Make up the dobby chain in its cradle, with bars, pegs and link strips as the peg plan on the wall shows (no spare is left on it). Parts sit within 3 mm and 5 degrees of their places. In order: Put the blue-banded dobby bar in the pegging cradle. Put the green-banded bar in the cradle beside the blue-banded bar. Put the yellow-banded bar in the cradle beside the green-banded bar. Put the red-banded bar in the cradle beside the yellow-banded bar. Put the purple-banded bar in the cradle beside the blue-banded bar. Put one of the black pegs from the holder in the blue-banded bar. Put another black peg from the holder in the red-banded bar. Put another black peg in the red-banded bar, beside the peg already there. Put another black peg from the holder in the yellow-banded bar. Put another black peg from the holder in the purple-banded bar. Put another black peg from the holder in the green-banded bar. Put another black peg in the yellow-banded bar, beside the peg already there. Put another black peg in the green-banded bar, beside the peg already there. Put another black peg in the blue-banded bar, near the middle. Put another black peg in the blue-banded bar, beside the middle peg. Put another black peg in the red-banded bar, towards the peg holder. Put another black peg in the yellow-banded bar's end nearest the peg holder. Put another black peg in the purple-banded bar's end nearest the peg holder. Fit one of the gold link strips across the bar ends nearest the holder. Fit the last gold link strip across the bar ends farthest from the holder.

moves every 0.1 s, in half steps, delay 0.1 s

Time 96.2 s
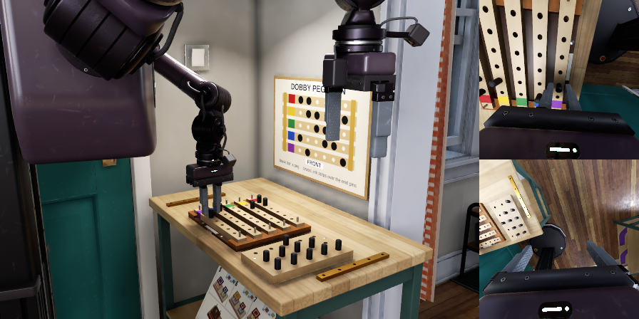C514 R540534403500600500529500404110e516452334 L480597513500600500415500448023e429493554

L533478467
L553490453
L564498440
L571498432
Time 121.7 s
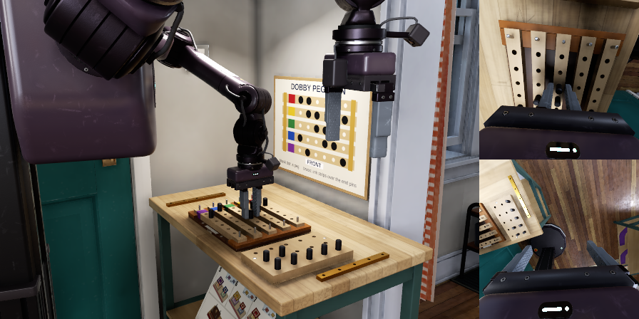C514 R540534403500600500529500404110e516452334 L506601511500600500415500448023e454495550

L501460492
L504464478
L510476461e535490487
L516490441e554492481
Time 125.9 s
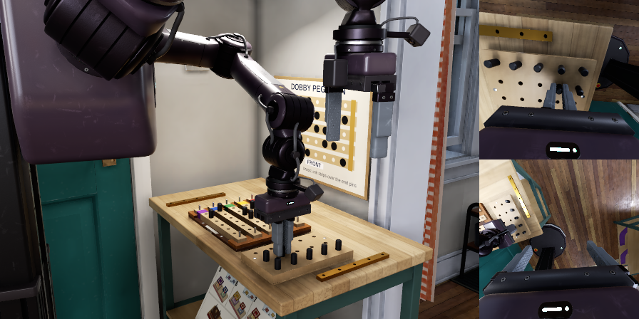C514 R540534403500600500529500404110e516452334 L521602460500600500415500448012e493502520

L496454502
L493446513
L485450527
L474468546
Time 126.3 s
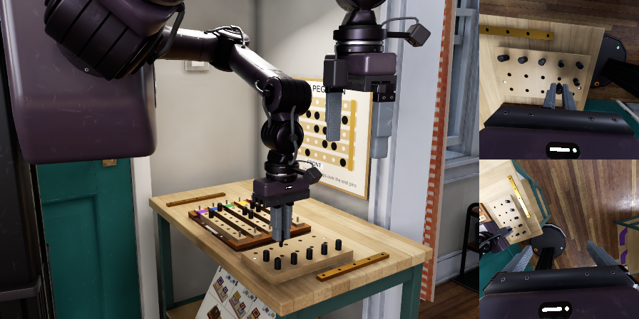C514 R540534403500600500529500404110e516452334 L520592463500600500415500448012e490496525

L464490565
L458500580
L451500590
L449500594
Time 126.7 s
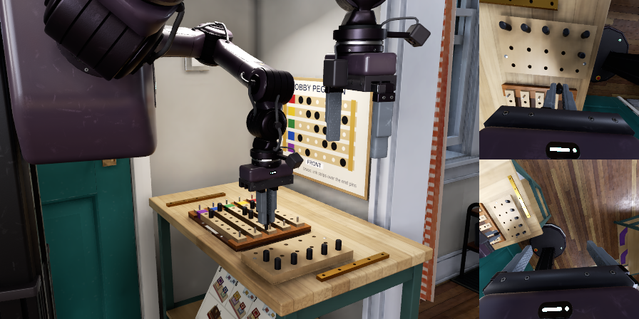C514 R540534403500600500529500404110e516452334 L511591479500600500415500448012e476494539

L451500594
L453498590
L454500582e416486536
L464506565e433492526
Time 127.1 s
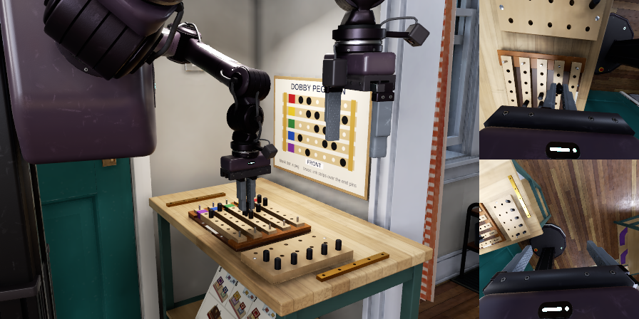C514 R540534403500600500529500404110e516452334 L500591499500600500415500448012e455492550

L476514544
L486524525
L493528509
L498520502
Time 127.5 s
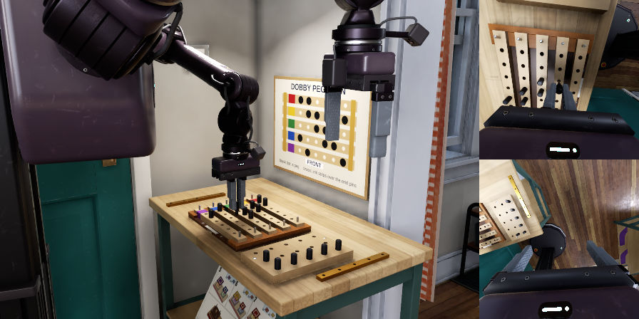C514 R540534403500600500529500404110e516452334 L497596506500600500415500448012e449494552

L498506500
hold
hold
hold
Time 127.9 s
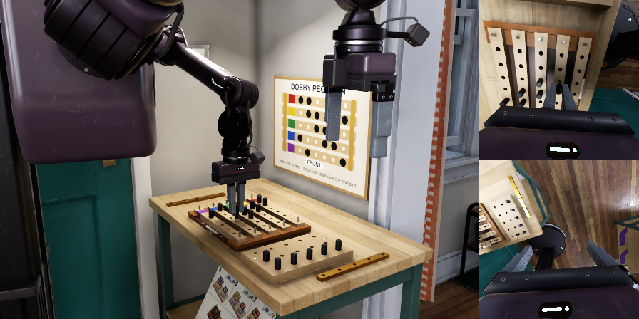C514 R540534403500600500529500404110e516452334 L497597506500600500415500448012e449494552

hold
L500498496
hold
hold
hold
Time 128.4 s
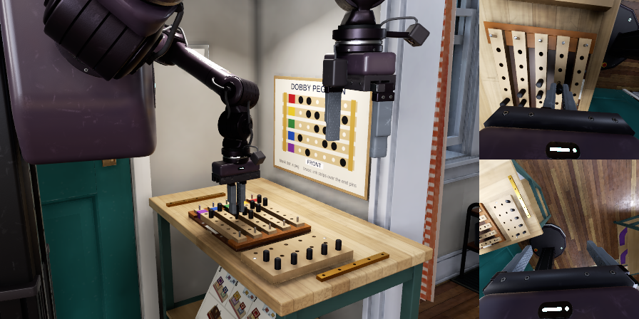C514 R540534403500600500529500404110e516452334 L497597506500600500415500448012e449494552

L498504498
L498510498
L500512500
L500512500
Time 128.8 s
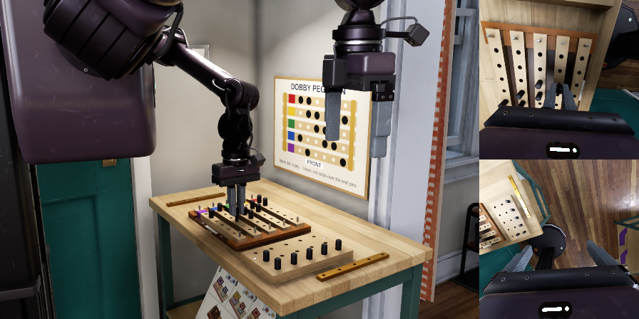C514 R540534403500600500529500404110e516452334 L497599506500600500415500448012e450495551

L498516500
L498516498
L498510498
hold
